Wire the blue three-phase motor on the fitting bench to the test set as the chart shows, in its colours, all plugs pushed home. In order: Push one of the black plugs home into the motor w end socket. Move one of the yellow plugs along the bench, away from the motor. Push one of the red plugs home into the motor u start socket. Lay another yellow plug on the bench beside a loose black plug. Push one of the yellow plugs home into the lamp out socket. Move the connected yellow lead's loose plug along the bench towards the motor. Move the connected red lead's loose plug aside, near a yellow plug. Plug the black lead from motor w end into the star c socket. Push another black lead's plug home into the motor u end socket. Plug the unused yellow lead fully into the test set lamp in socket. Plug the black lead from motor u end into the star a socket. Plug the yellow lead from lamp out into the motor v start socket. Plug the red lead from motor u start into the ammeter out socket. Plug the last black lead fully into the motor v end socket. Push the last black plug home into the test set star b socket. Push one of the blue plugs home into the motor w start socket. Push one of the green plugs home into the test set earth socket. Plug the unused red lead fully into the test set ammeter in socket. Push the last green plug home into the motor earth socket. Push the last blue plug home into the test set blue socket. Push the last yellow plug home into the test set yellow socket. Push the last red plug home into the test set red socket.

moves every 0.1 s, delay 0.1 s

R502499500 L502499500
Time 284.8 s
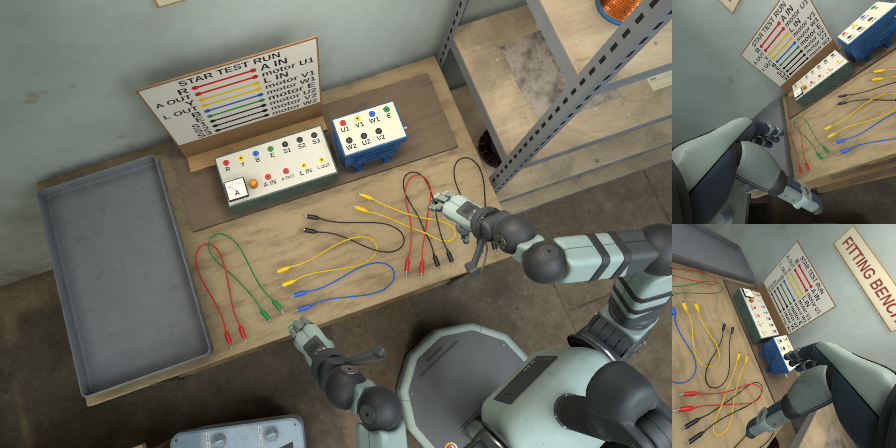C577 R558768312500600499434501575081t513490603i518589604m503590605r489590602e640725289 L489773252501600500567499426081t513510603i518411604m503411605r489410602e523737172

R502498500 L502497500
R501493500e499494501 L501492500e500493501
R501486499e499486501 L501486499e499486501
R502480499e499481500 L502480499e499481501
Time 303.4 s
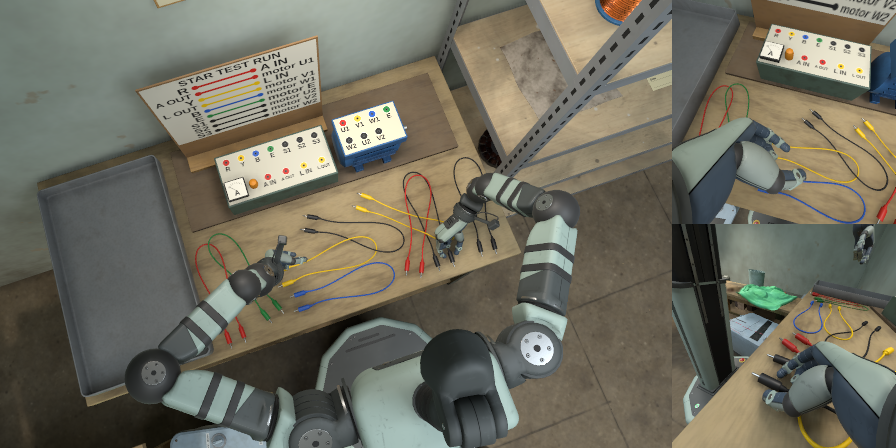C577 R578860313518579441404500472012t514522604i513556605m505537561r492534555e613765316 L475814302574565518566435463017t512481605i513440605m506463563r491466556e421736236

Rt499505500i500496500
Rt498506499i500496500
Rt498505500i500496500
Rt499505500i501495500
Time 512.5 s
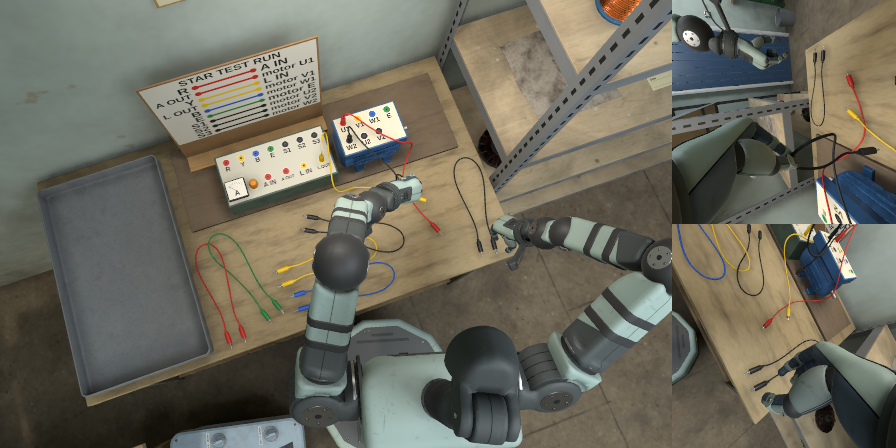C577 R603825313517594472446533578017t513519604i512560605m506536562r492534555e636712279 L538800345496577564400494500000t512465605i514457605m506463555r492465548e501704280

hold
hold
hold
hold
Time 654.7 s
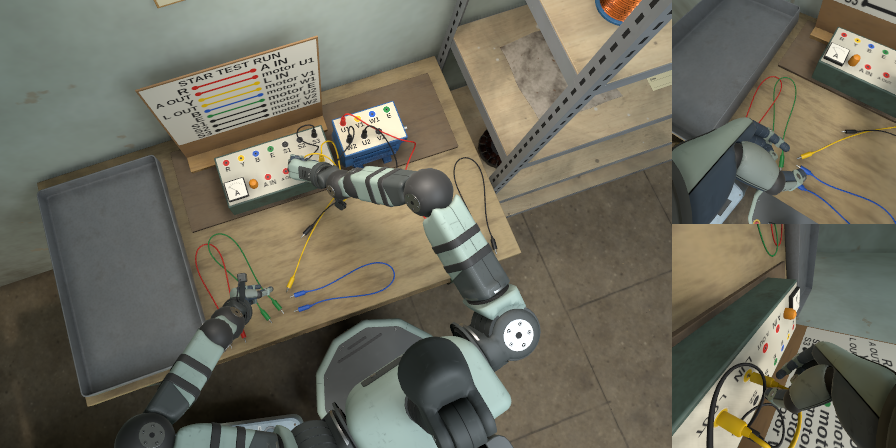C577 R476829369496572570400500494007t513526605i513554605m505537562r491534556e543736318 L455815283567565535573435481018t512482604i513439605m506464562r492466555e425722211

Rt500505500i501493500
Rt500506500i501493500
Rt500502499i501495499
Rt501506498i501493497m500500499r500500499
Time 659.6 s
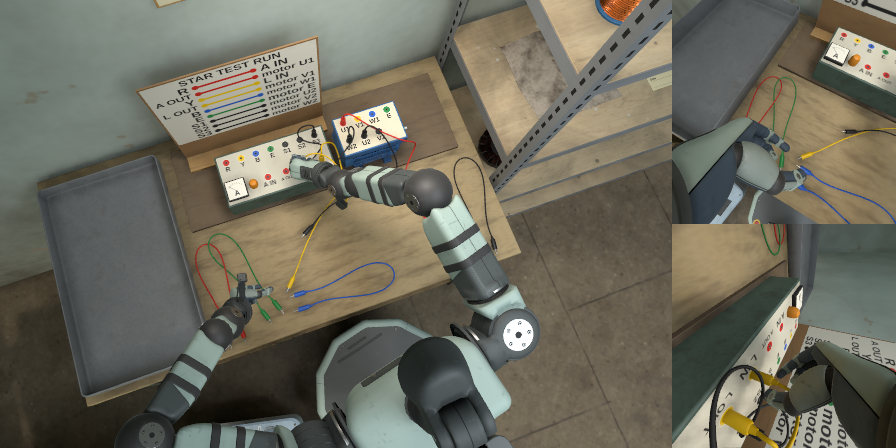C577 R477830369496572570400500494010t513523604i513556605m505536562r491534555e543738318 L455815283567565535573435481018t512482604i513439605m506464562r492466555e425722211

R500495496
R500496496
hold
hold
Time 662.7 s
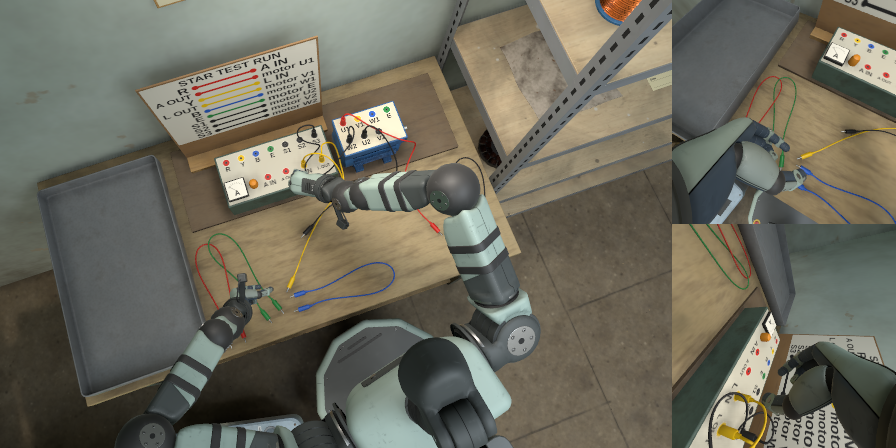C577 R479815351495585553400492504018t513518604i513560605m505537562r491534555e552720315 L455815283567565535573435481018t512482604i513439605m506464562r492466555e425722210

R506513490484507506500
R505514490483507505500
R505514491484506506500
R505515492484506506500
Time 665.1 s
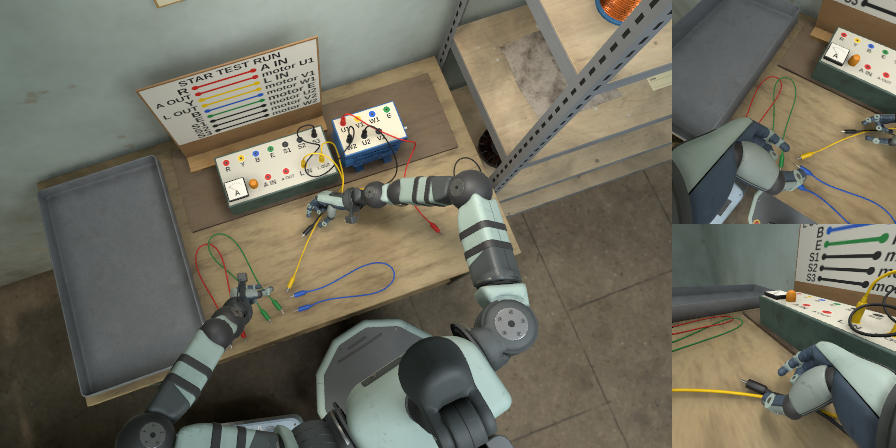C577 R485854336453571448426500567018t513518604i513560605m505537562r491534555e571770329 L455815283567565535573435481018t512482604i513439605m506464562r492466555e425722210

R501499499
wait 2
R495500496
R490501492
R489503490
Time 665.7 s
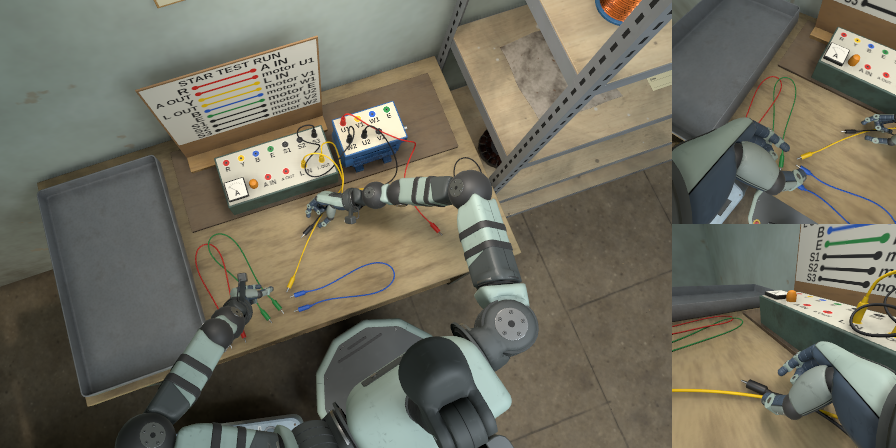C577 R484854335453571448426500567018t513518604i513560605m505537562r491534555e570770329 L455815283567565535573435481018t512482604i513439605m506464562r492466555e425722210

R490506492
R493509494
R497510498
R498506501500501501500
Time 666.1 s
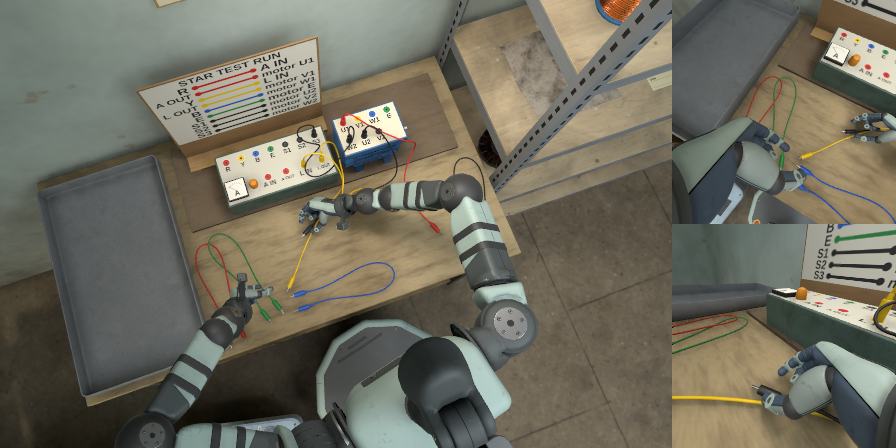C577 R479857332453571448426500567018t513518604i513560605m505537562r491534555e567773328 L455815283567565535573435481018t512482604i513439605m506464562r492466555e425722210

R496501504
R495499505
R495499504
R495499504
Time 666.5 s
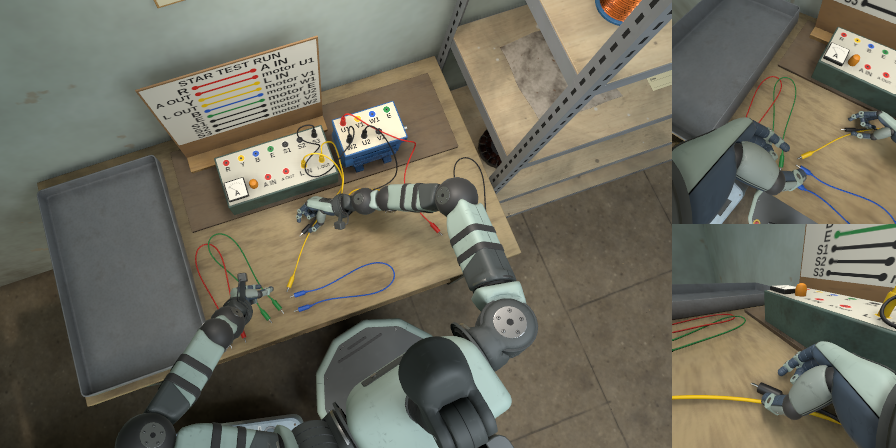C577 R478859334452571448426500567018t513518604i513560605m505537562r491534555e565775327 L455815283567565535573435481018t512482604i513439605m506464562r492466555e425722210

R496498504
R499494501
R504490499
R513489502e513493505
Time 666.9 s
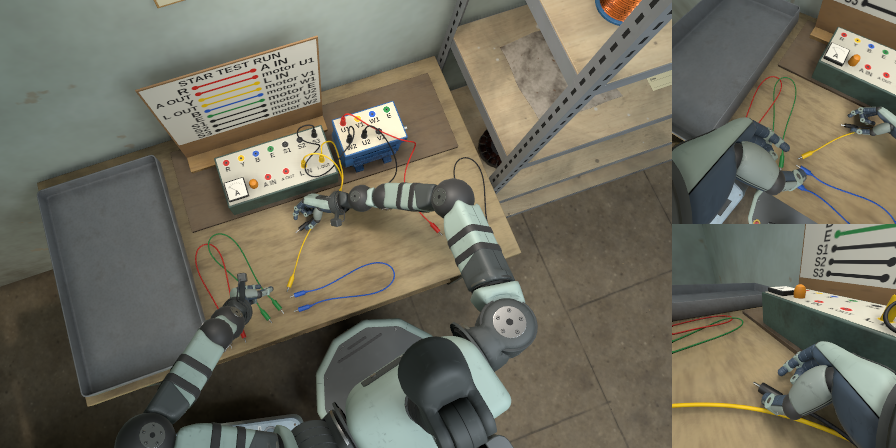C577 R475858335452571448426500567018t513518604i513560605m505537562r491534555e563775326 L455815283567565535573435481018t512482604i513439605m506464562r492466555e425722210

R519491505
R514494505
hold
R501499499
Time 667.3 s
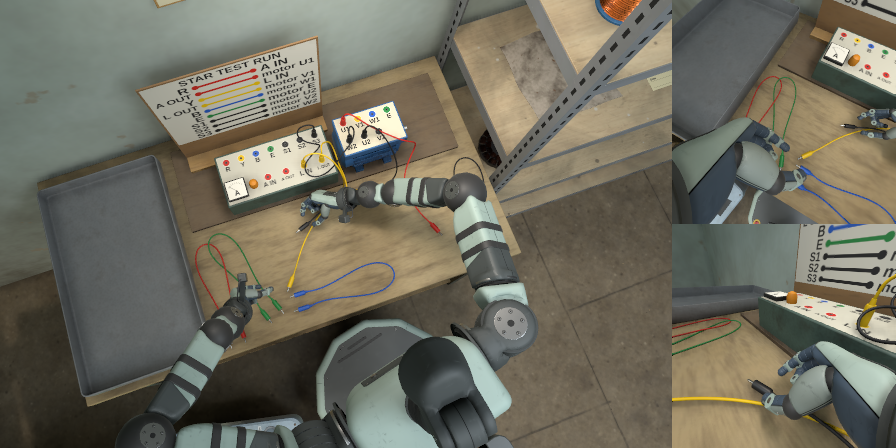C577 R481855337452571448426499568018t513518604i513560605m505537562r491534555e569772328 L455815283567565535573435481018t512482604i513439605m506464562r492466555e425722210

hold
hold
hold
R498502496500504500500t500501500i500499500
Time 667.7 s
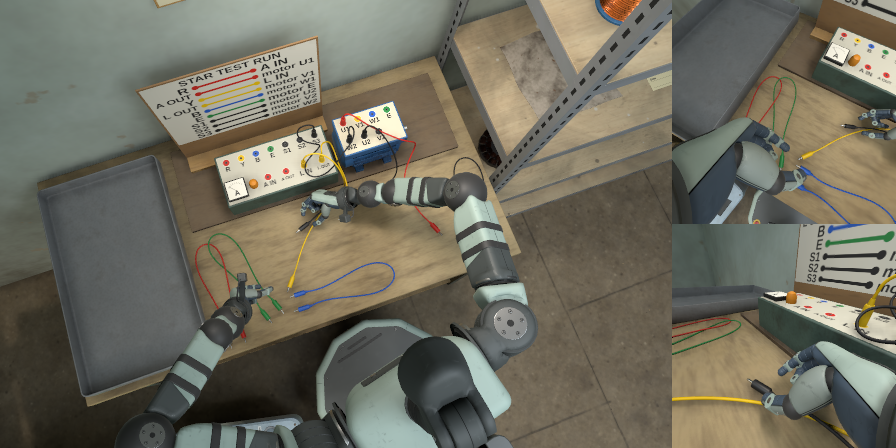C577 R481855337452571448426500567018t513518604i513560605m505537562r491534555e569771328 L455815283567565535573435481018t512482604i513439605m506464562r492466555e425722210

R494506494500509500500t500504500i500495500
R493509493500510500500
R495510494500509500500t500504500i500496500
R497510495500506500500t500503500i500498500
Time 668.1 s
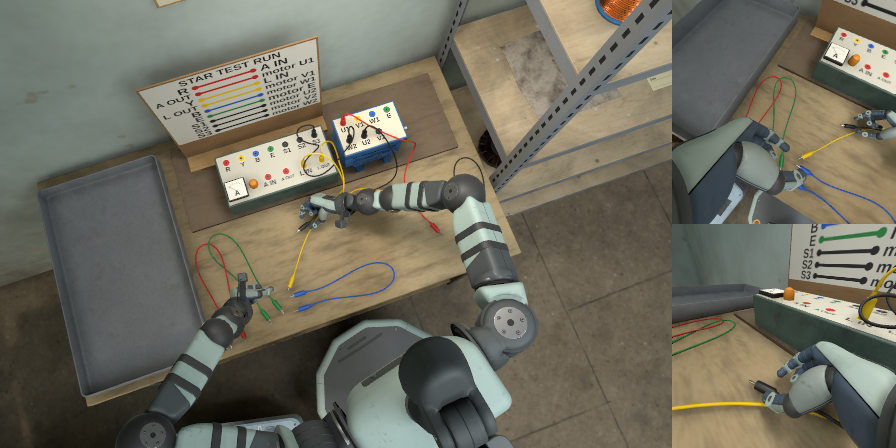C577 R479857336447571453433500575013t513521604i513557605m505537562r491534555e568773328 L455815283567565535573435481018t512482604i513439605m506464562r492466555e425722210

R499509497t500501500i500497499
Rt500506499i501492498m500500498r500500499
R501502499t499501500i499500500m499500500r500500501
Rt499502500i500499500r501500500
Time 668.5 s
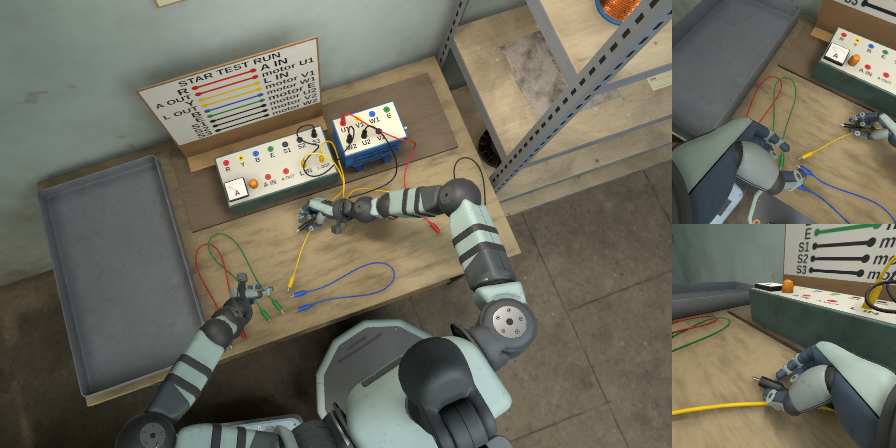C577 R478860334445571456437500578008t514523604i513552604m505537562r491534555e567776327 L455815283567565535573435481018t512482604i513439605m506464562r492466555e425722210

Rt499507499i501495499m500500499r500500499
Rt500512497i502490497m501500497r500500497
Rt500517494i502485494
Rt500517494i502485494m500500497r500500498
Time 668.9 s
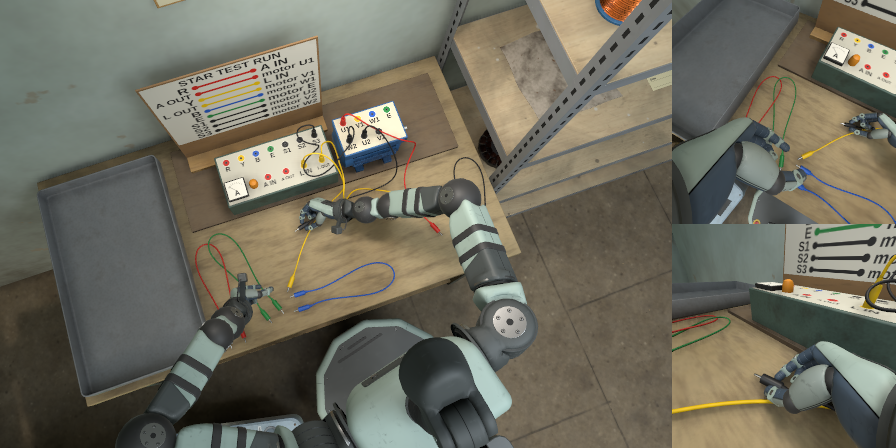C577 R478861334445571456437500578003t515527604i514548604m505537560r492534554e567776327 L455815283567565535573435481018t512482604i513439605m506464562r492466555e425722211

Rm500500497r500500498
Rr500500498
Rt500517494m500500497r500500498
R501501499i503485494r500500498
hold
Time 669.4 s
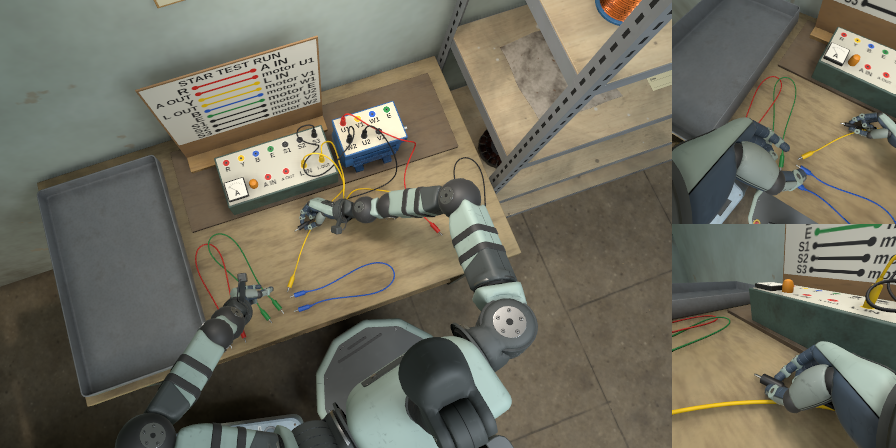C577 R477861334445571456437500578001t515528604i514548604m506537556r492534550e567776327 L455815283567565535573435481018t512482604i513439605m506464562r492466555e425722211

Rm500500498r500501498
hold
Rt500518494i501484493
R501500499t499513496i500487495m500500501r500500501
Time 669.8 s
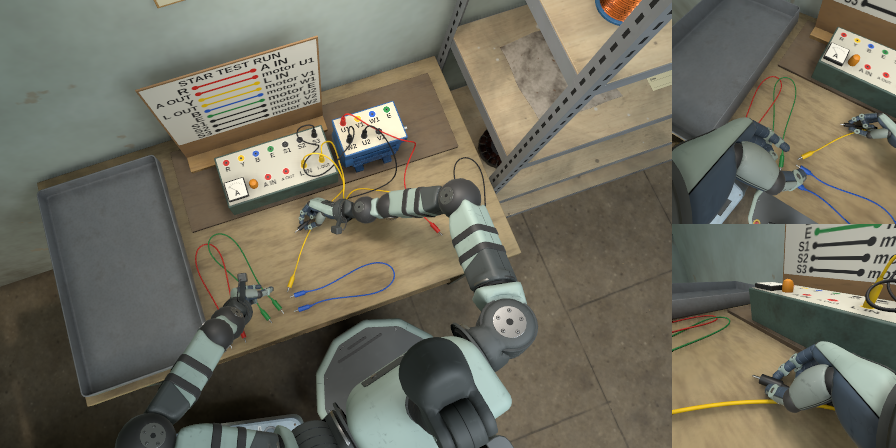C577 R478861334445571456438500578001t515528604i517548604m506537554r492535548e567776327 L455815283567565535573435481018t512482604i513439605m506464562r492466555e425722211

R501498499t498503499i496497498m500500505r500499504
R501499499504500495500t499495501i492508502m500500507r500499505
R501500499507500490500t500493501i495510501m500500507r500499505
R502502499506500492500t500493501i497509501r500500504
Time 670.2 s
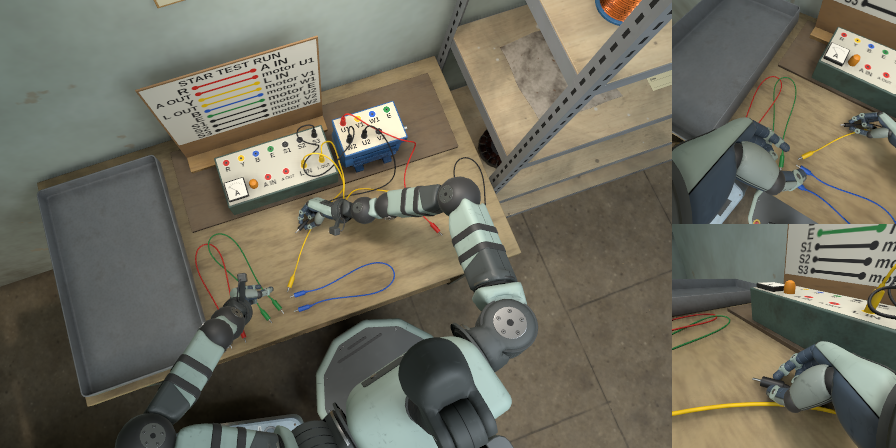C577 R477860334448575459437500578003t513527604i515550605m506536559r492534552e566775327 L455815283567565535573435481018t512482604i513439605m506464562r492466555e425722211

R502503499t499494500i497505500
R502503498i498501500
Rt498495501
hold
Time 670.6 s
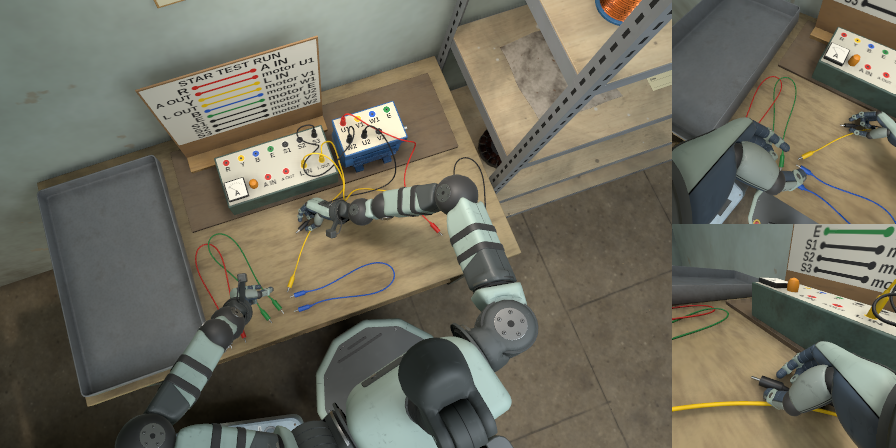C577 R477860334451578462438499578010t514523604i513556605m506537562r492534555e564772327 L455815283567565535573435481018t512482604i513439605m506464562r492466555e425722211

Rt499501500i500498500
Rt499508498i501493498m500500499r500500499
Rt500514496i502487496m500500497r500500497
Rt501519493i503482493
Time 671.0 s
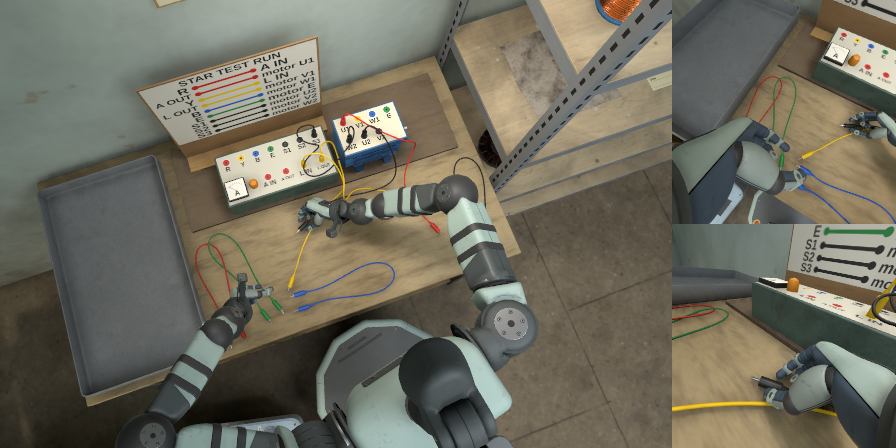C577 R477860334451578462438500578006t514526604i513552604m506537561r492534555e564772327 L455815283567565535573435481018t512482604i513439605m506464562r492466555e425722211

Rt500515495m500500497
Rt500514495i502487495m500500497r500500498
Rr500500498
Rm500500497r500500498
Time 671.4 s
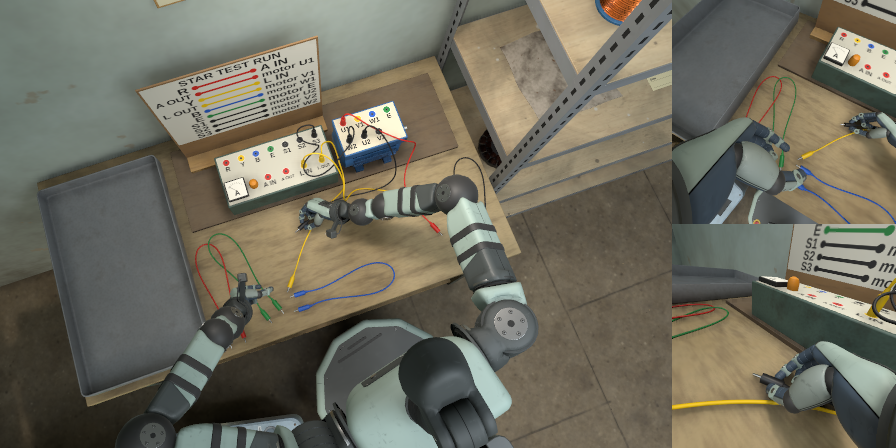C577 R477861334451578462438500578001t515529603i514549603m506537558r492534552e564772327 L455815283567565535573435481018t512482604i513439605m506464562r492466555e425722211

Rr500500498
hold
Rt500514495m500500498r500500498
R502496497
R504489494
R506481489t500512496i502487496m500501499r500501499
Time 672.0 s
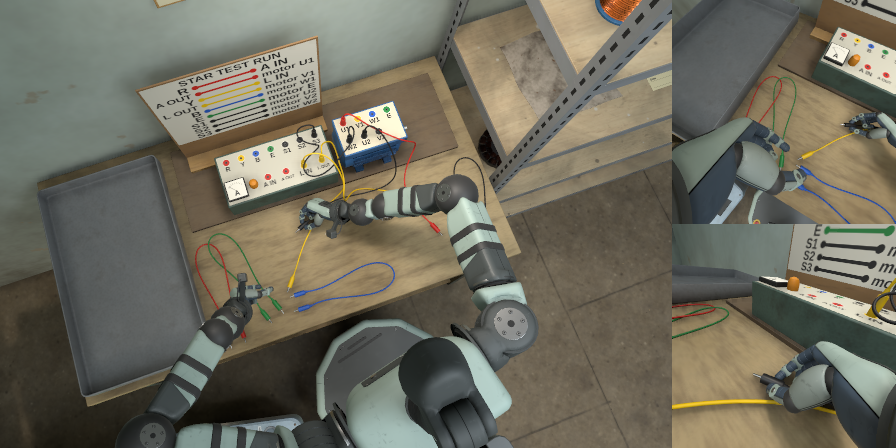C577 R478860334452579461438500578001t514530603i513549604m506537554r492534549e564771328 L455815283567565535573435481018t512482604i513439605m506464562r492466555e425722211

R509476484t499506498i501493498r500501499
R511474481t499504499i501495498m500501499
R511474481i501495498r500501499
R510474483t500505499e514483503
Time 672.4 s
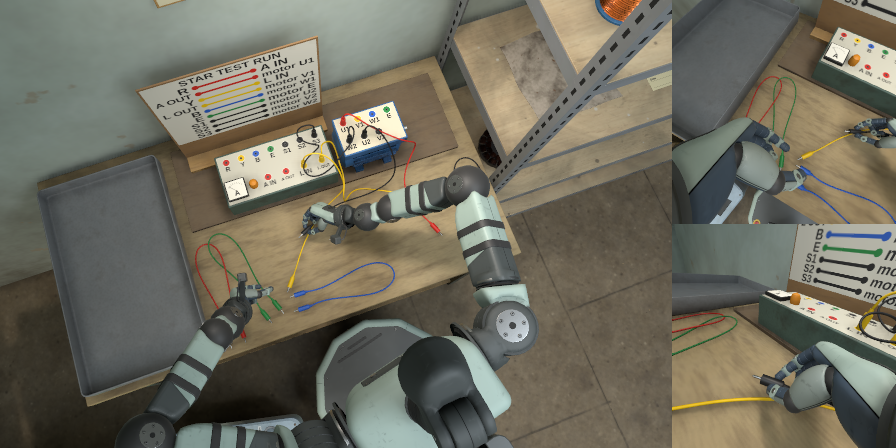C577 R481851328452579462438500578002t514529603i513550604m506538553r492535548e569763330 L455815283567565535573435481018t512482604i513439605m506464562r492466555e425722210

R508472485t501506499i501494499r500501499e514481502
R507470489e512479501
R505469492e509478500
R502471495501499499500t501507498i501493498e506478499
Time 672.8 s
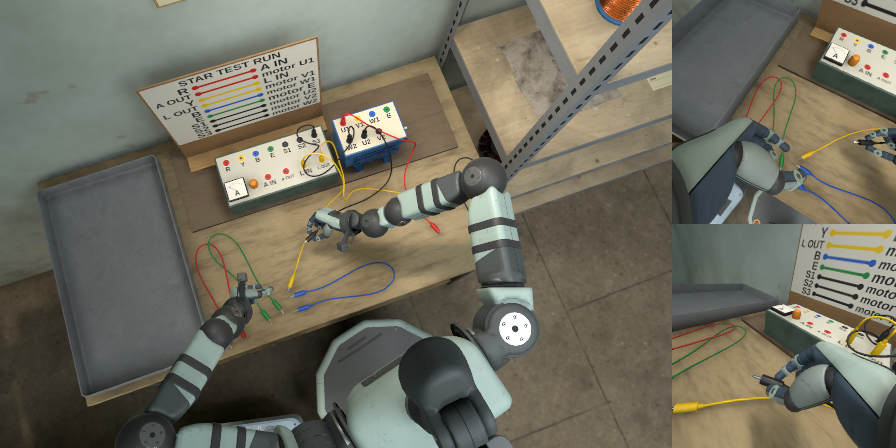C577 R484839322452579462438500578002t514529604i514550605m506538553r492536547e575754331 L455815283567565535573435481018t512482604i513439605m506464562r492466555e425722211

R500472498503498498500e503477498
R500467499508496495500e497469495
R499461501513495492500e493459492
R497459505515494491500t500508497i501492497
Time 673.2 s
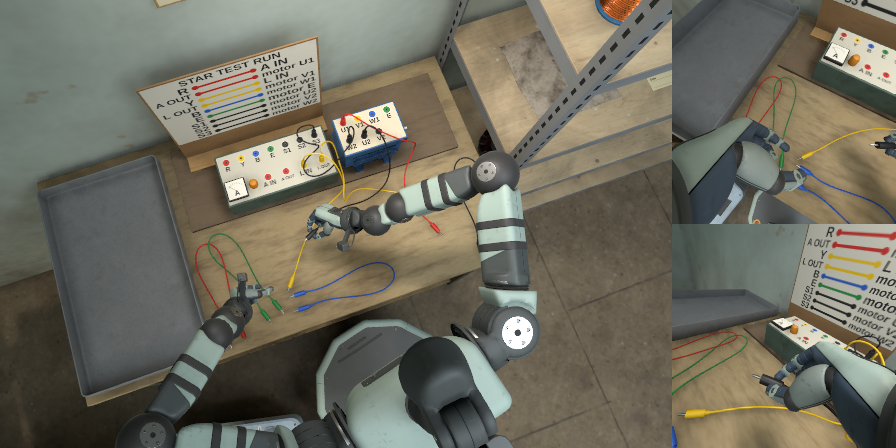C577 R485826321456582465435498576002t514529604i514550605m506538553r492536547e577743330 L455815283567565535573435481018t512482604i513439605m506464562r492466555e425722211

R496460509515494490500t500510497i501490497
R494465516515494490500t500509497i501491497
R491469524515494491500t500508498
R489476530515493491500t500507498i501493498
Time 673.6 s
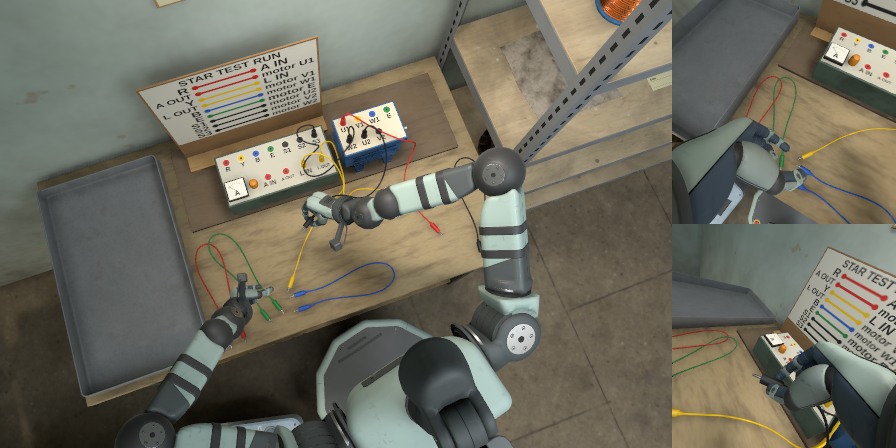C577 R483809326471594482428491569002t514529604i513550605m506538553r492536547e573725324 L455815283567565535573435481018t512482604i513439605m506464562r492466555e425722211

R489482533515493491500
R488488534515494491500t501508497i502492497
R487491535516494491500t501510497i502490496
R487494536516494491500t501512496i502488495
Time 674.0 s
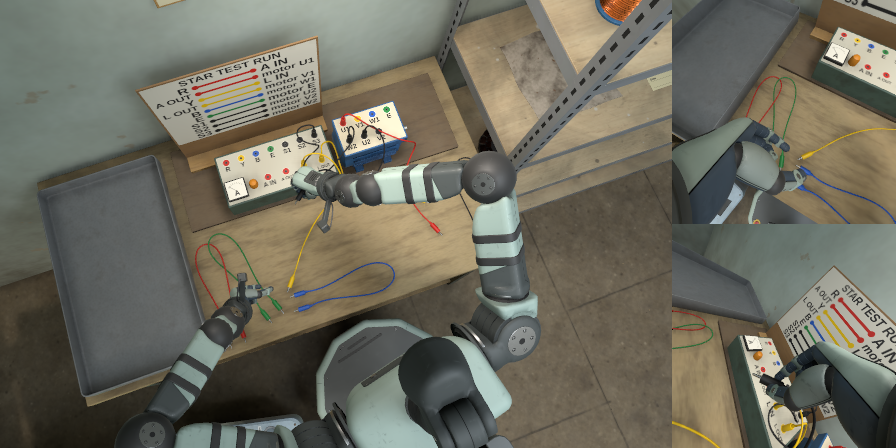C577 R478801341485599501420487558002t514529604i513550605m506538553r492536547e565718319 L455815283567565535573435481018t512482604i513439605m506464562r492466555e425722211

R488497537515494491500t501514495i502486495
R488500537515494491500t501516494i502485494e474512496
R488502537516494491500t502518493i503483493e473516497
R488506536516494491500
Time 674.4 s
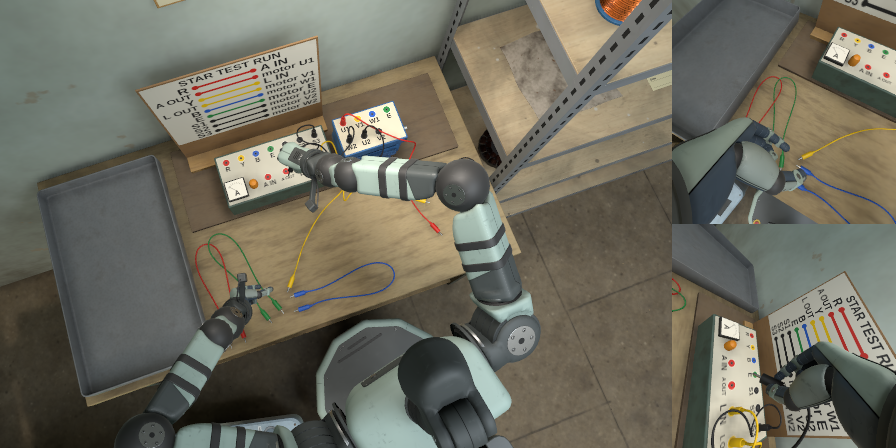C577 R472800358498597524413487547001t514530604i513549605m506538553r492536547e554720316 L455815283567565535573435481018t512482604i513439605m506464562r492466555e425722211

R488509535515494491500t501518493
R489514533515494491500i500482492
R490520530515493492500
R493527524515493492500
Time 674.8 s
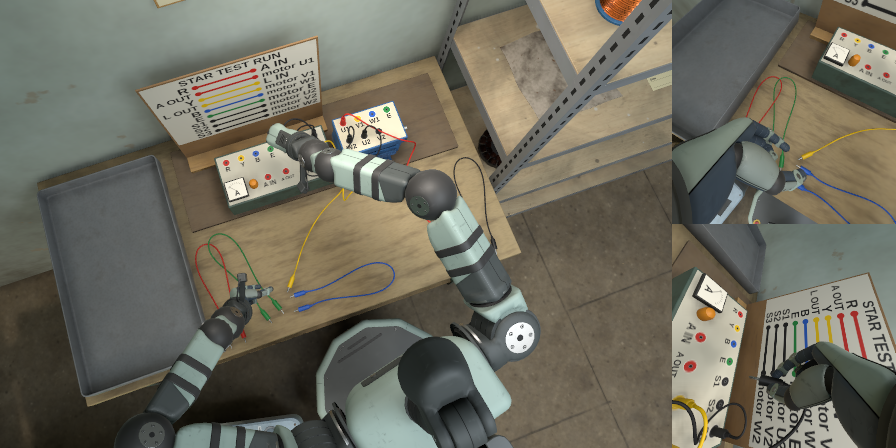C577 R467804375509589545407491536000t513530604i516549605m506538553r492536547e541729314 L455815283567565535573435481018t512482604i513439605m506464562r492466555e425722211

R495534518516494491500t503518493i503483493
R497535509515494492500
R499533503513495493500
R501527500510496495500t501514495i503485494
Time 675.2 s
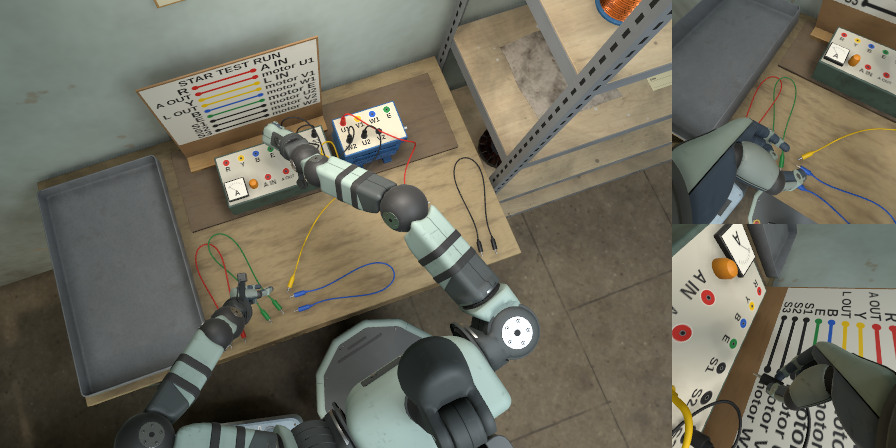C577 R464818384514575565403497524000t515531604i513549605m506538553r492536547e532745312 L455815283567565535573435481018t512482604i513439605m506464562r492466555e425722211

R502521498507497497500t500508497i502490496
R503510499t499506498i501492497
R503503499
R502500499500500500500
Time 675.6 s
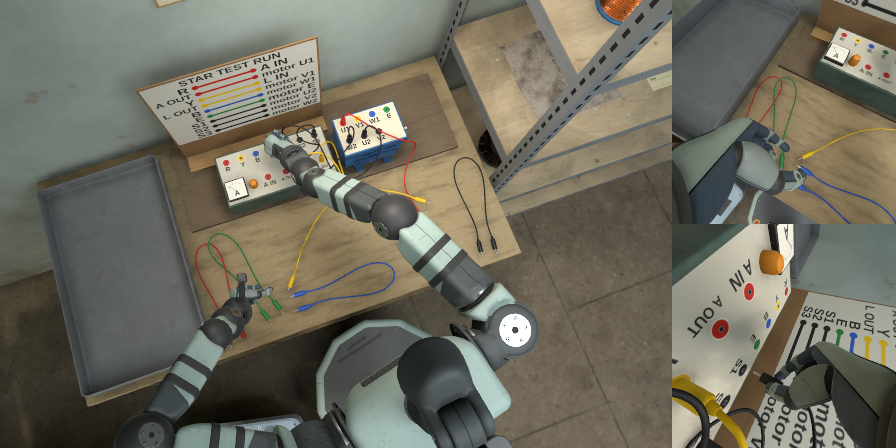C577 R464827384515567573402500520001t516530604i514549605m506538553r492536547e529753310 L455815283567565535573435481018t512482604i513439605m506464562r492466555e425722211

hold
R502499499
hold
hold
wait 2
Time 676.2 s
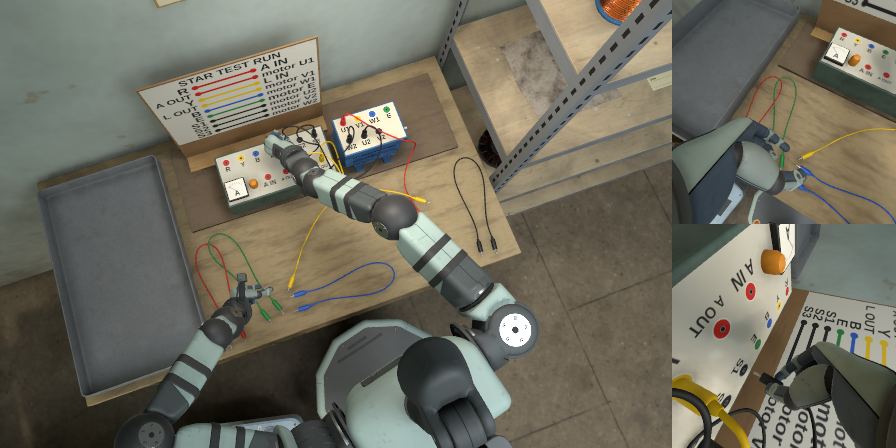C577 R464827384515567573402500520001t516529604i513549605m506538553r492536547e529753310 L455815283567565535573435481018t512482604i513439605m506464562r492466555e425722211

hold
R503498499
hold
R502499499
hold
Rt498507498
R502502499502500498500
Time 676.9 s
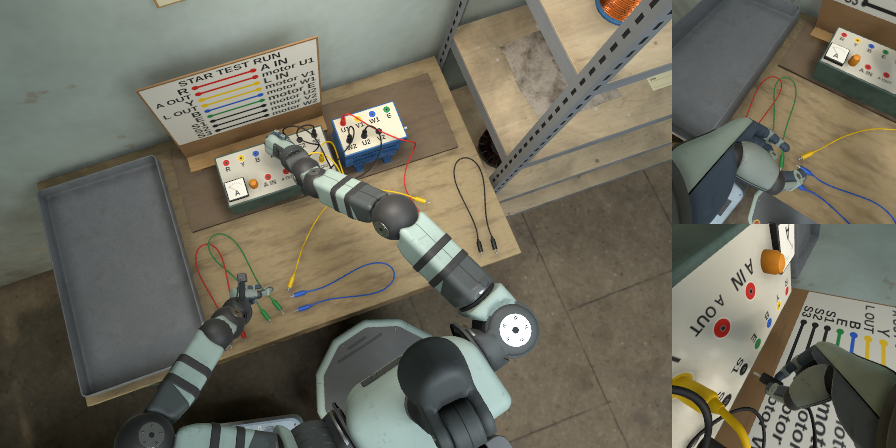C577 R464827384515567573402500520001t516529604i513549605m506538553r492536547e529752310 L455815283567565535573435481018t512482604i513439605m506464562r492466555e425722211

R502506499503500497500
R502507498503500498500
R502506499
R502504499
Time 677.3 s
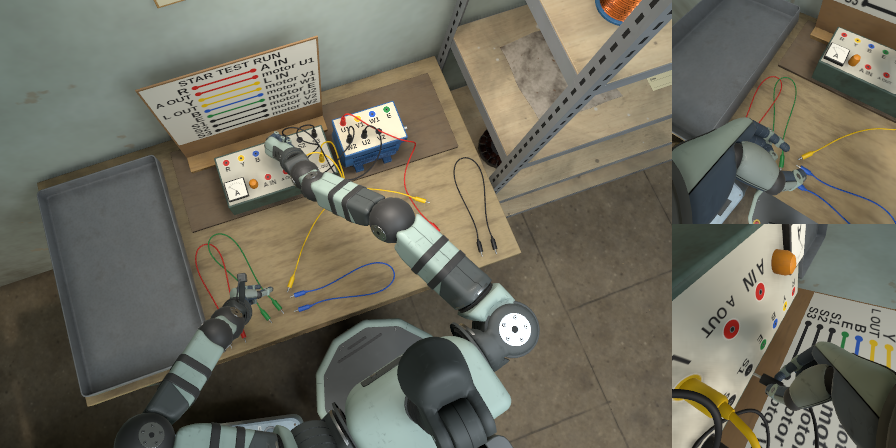C577 R464829384517564575402502520002t514529604i513549605m506538553r492536547e528755309 L455815283567565535573435481018t512482604i513439605m506464562r492466555e425722211

R502503499
R502502499
R502502499
hold
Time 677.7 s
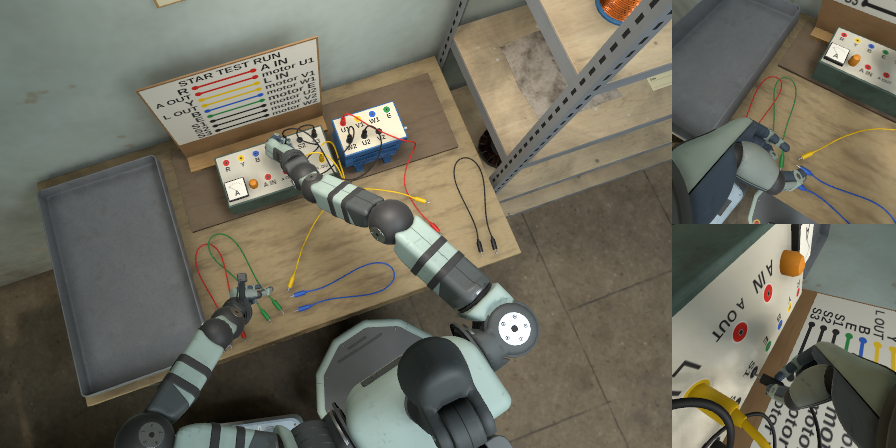C577 R464831384517563576402502520002t514529604i513549605m506538553r492536547e527757309 L455815283567565535573435481018t512482604i513439605m506464562r492466555e425722211

Rt500509497
Rt501511496i502490496
Rt501513495i502488495
Rt502514495i503486495
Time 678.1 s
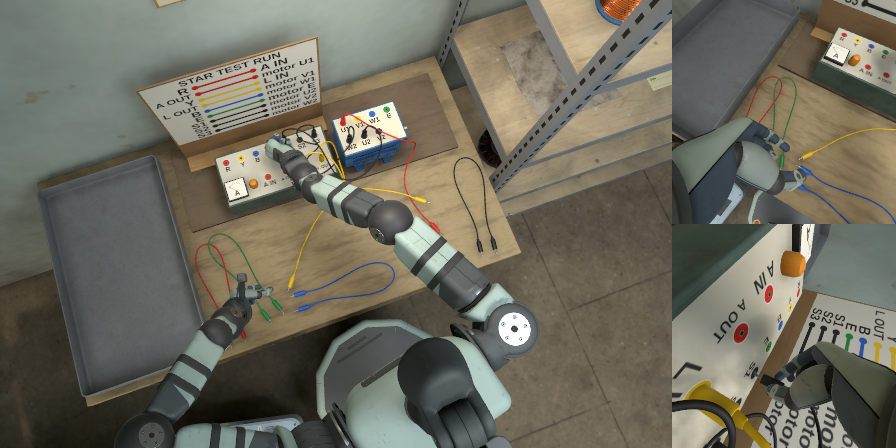C577 R464831384517563576402502520001t513530604i513549605m506538553r492536547e527757309 L455815283567565535573435481018t512482604i513439605m506464562r492466555e425722211

Rt502516494i503484494
Rt502517493i503482492
Ri502482492
hold
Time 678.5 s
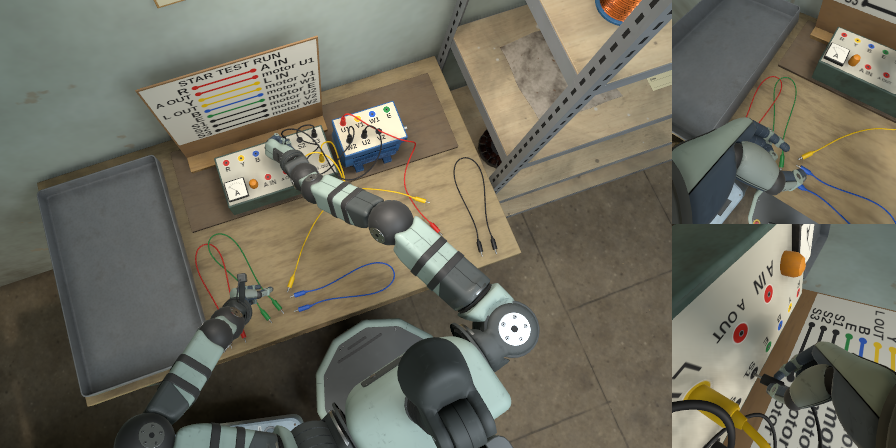C577 R464831384517563576402502520000t514531604i515549605m506538553r492536547e527757309 L455815283567565535573435481018t512482604i513439605m506464562r492466555e425722211

R502499500
R502498500
R502498500
R501497499
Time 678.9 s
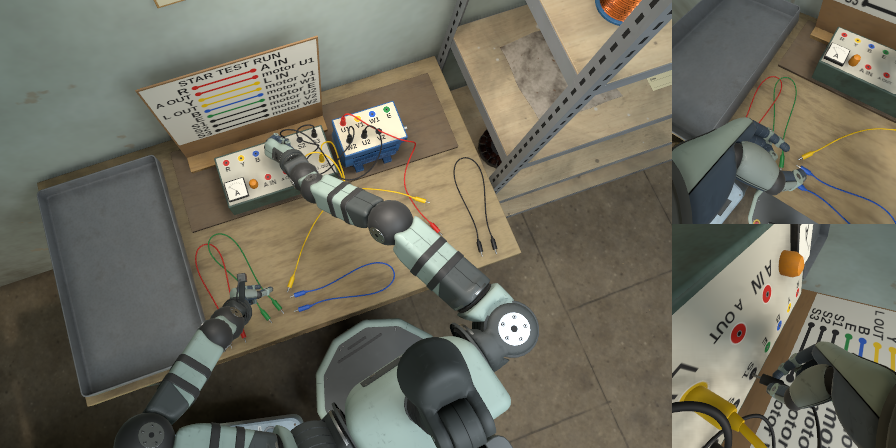C577 R464831384517563576402502520000t514531604i517549605m506538553r492536547e527757309 L455815283567565535573435481018t512482604i513439605m506464562r492466555e425722211

R500497499t503511496i498487495
Rt503506498i497492497
hold
Ri501493497
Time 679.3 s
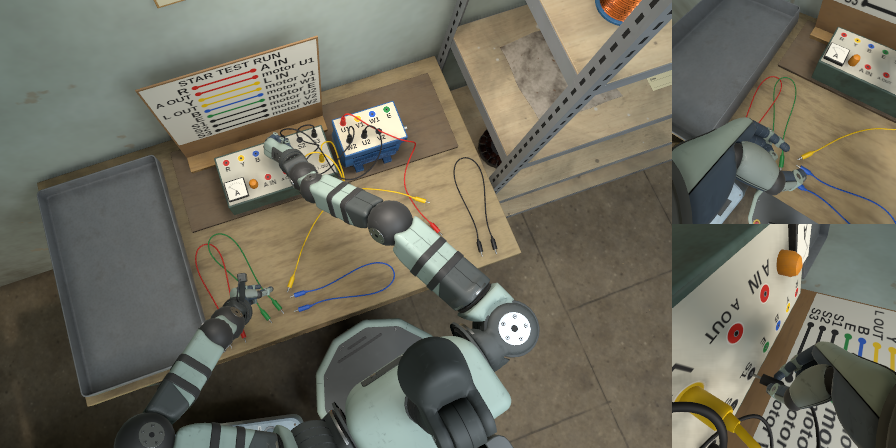C577 R463830384517563575402502520001t515530604i513549605m506538553r492536547e527757309 L455815283567565535573435481018t512482604i513439605m506464562r492466555e425722211

hold
hold
hold
R505498498
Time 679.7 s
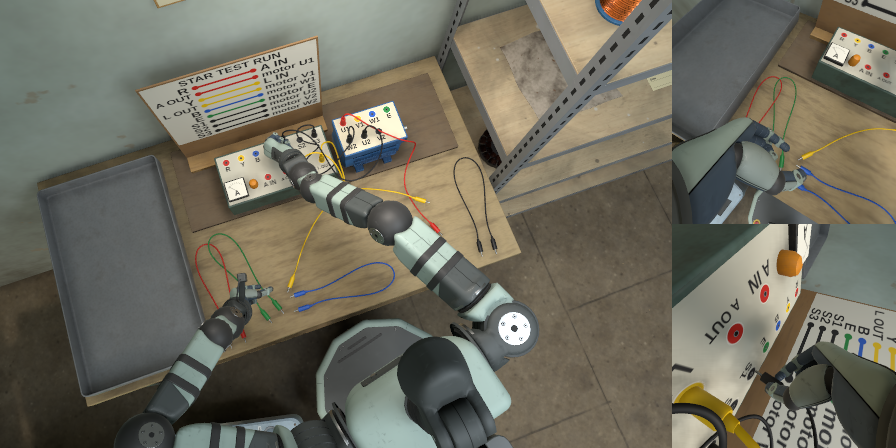C577 R463830384517563575402502520001t516530604i513550605m506538553r492536547e527757309 L455815283567565535573435481018t512482604i513439605m506464562r492466555e425722211

R508497497
hold
R503498499t499506498i501492498
hold
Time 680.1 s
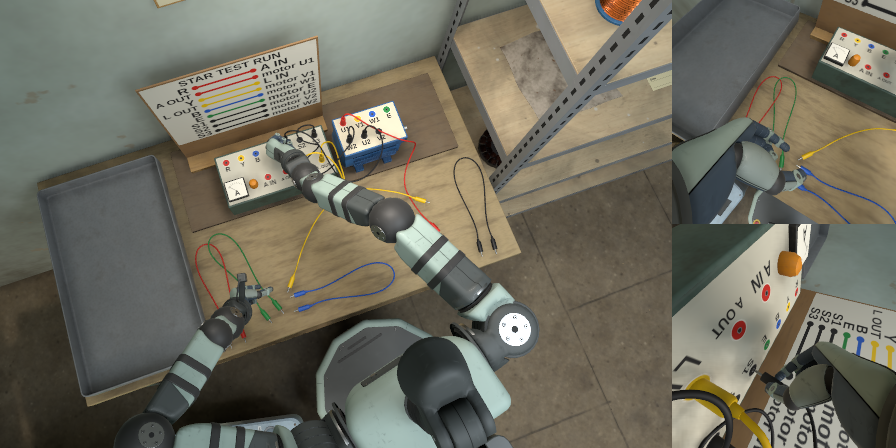C577 R465830384517563576402502520001t516530604i513550605m506538553r492536547e528755309 L455815283567565535573435481018t512482604i513439605m506464562r492466555e425722211

hold
hold
R500499499499500496500
R499500500498500493500
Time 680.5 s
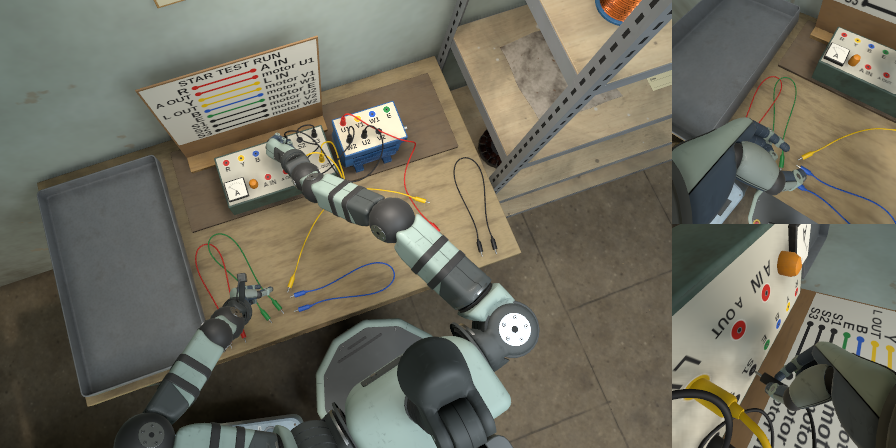C577 R465830384517563575402502520001t516530604i513549605m506538553r492536547e528755309 L455815283567565535573435481018t512482604i513439605m506464562r492466555e425722211

R500502500498500495500
R501502499
R502502499t498507498
R503501499
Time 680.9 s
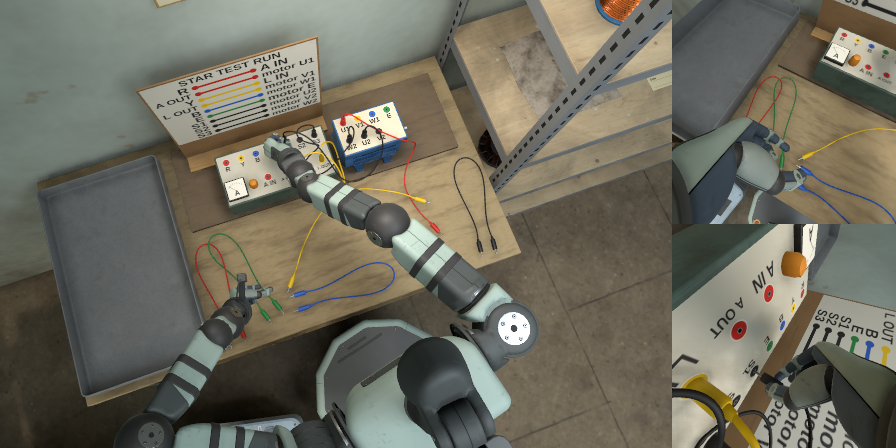C577 R464831384521564574402510520001t516530604i513549605m506538553r492536547e526758308 L455815283567565535573435481018t512482604i513439605m506464562r492466555e425722211

R503500499
hold
hold
hold
